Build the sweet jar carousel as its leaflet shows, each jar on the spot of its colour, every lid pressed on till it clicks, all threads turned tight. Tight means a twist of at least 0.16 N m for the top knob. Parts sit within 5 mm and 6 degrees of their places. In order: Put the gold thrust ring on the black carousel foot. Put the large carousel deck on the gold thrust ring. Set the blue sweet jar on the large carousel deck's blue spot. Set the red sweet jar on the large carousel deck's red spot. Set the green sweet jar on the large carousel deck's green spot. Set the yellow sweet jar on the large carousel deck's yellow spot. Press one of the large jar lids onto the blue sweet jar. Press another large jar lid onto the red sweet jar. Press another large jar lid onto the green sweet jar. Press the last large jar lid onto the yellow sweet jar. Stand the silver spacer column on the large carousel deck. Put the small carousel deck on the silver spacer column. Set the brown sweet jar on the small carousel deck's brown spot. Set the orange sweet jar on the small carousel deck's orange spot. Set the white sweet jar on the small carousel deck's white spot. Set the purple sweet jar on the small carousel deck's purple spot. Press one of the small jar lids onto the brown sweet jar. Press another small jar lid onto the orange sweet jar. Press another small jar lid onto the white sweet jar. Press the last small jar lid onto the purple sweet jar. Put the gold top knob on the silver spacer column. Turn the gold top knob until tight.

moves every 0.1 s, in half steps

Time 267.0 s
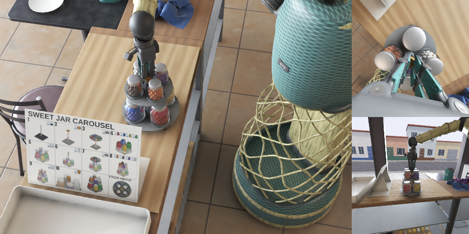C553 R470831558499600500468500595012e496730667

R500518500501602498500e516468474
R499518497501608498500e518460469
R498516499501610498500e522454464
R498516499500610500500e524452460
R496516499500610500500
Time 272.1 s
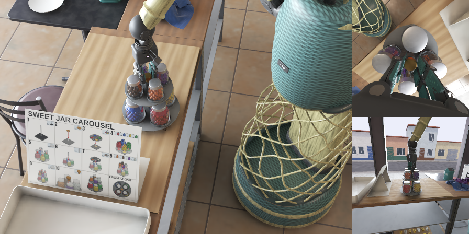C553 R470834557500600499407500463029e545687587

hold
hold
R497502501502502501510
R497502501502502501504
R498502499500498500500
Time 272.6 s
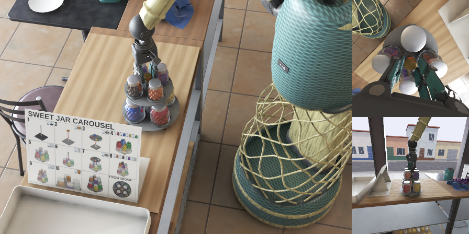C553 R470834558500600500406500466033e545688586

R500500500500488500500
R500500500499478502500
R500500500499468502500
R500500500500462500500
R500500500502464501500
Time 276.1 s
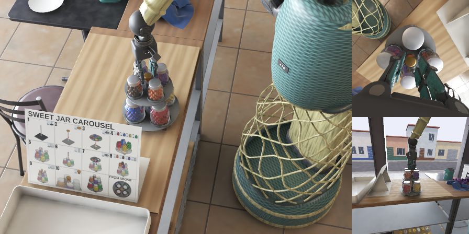C553 R470829558500600500406500466034e548686587

hold
hold
R501500498500500500479
hold
hold
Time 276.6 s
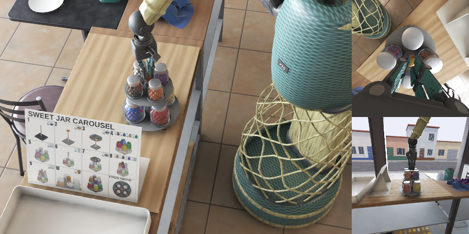C553 R470829558500600500406500466013e549686587

hold
R500500500500494500500
R500500500500470500500
R500500500500440500500e474496552
R500500500501414503500
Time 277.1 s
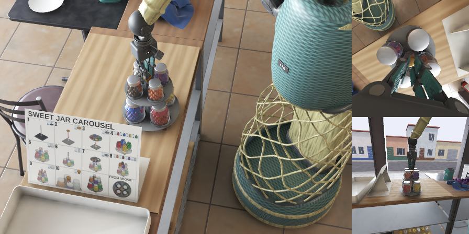C553 R470829558500600500421500439013e546686593

R500500500499398502500e456500586
R502498501500392500500
R501498503500390500500e446512595
R500500500500390500500
R501500498500390500500e446526591
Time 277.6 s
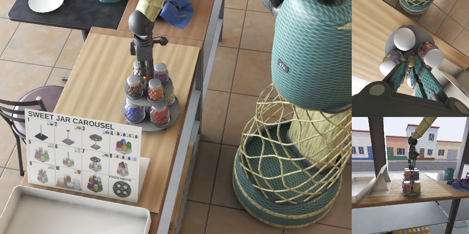C553 R470829558500600500511500401013e533688616

R500500500501390503500
R500500500499390502500e447536587
R503500499500392500500
R500500500500392500500e445546582
R500500500500390500500
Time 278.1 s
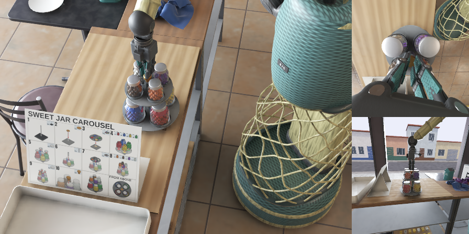C553 R470829558500600500591500459013e519698639

R500500500499390502500
R502500501499390502500e453556566
R503500499502390501500
R500500500502390501500e458560554
R500500500500394500500
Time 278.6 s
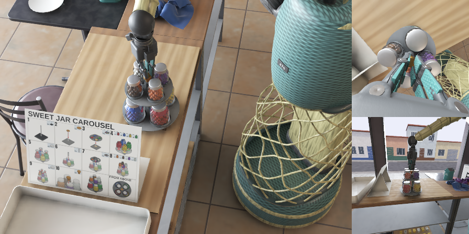C553 R470829558500600500582500558013e507712656

R502500501500406500500
R501500498500426500500
R501508496500458500500
R501514498
R502518501500498500500e489512500
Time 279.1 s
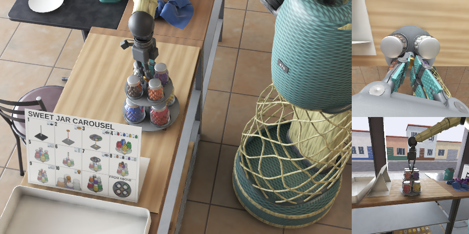C553 R469831558500600500548500588013e502720661

R502520501500504500500
R501516498500528500500
R501516498500554500500
R501516498501578498500
R501516498499594497500e523462462
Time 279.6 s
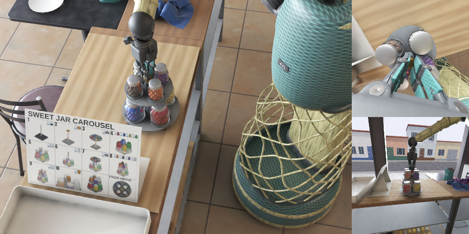C553 R469832558500600500581500559013e504716657

R501516496498602499500e527458457
R501516498500604500500e530454449
R501516498501602498500
R501518498501602498500
R500518500500602500500
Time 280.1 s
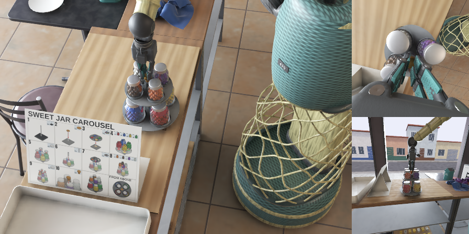C553 R470832557500600500595500470013e513703644

R502518501500602500500e540458430
R502518501499604497500
R499518502499604497500
R502518501499604497500
R503518499500604500500e540474417
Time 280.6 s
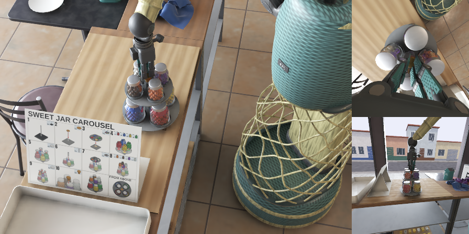C553 R469831557499600500531500405013e526692626

R502518501501602498500e540478417
R504518500499602497500e539482416
R504518500498602499500e539486416
R503518499500600500500e537492416
R503518497498588499500
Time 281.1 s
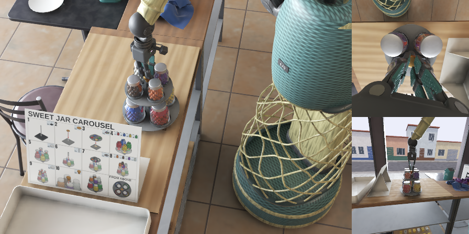C553 R469831558500600500444500417013e537687605

R503518497498572499500
R501518496498542499500
R501518496500516500500
hold
hold
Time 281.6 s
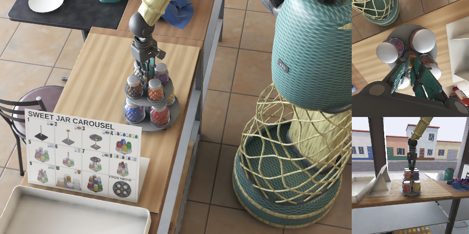C553 R470832558500600500425500434013e542686597

R501504496
R501492496498502499521
R501490496
hold
hold
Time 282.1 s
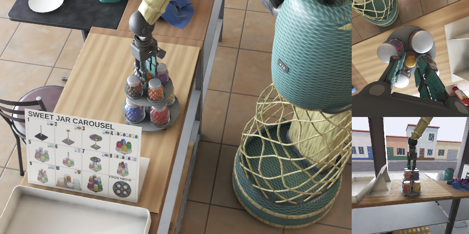C553 R470830557500600499425500434034e543686598

hold
R500510500
R500518500
R500520500
R500516500
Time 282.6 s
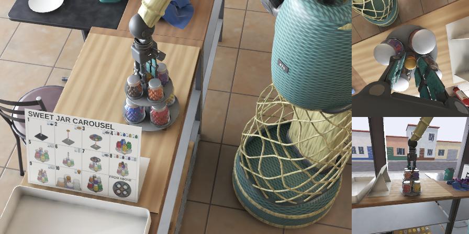C553 R470834558500600500425500434034e541687597

R500508500
hold
hold
R501502498502500501486
hold
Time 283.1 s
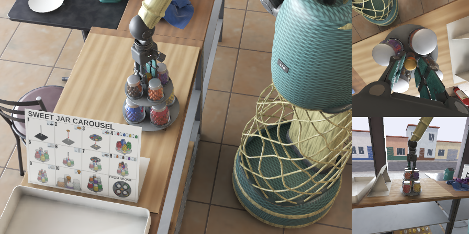C553 R470835558500600500425500434031e541687596

R500500500500500500500
hold
R500498500500504500500
R501498498500512500500
R501498498500520500500
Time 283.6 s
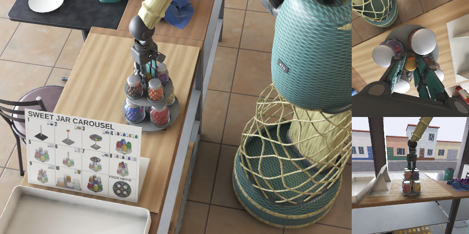C553 R470834558501600500421501438029e541687595

R498500499499526502500
R497500501499530502500
R497500501500532500500
R497500501500530500500
R497502501499526502500
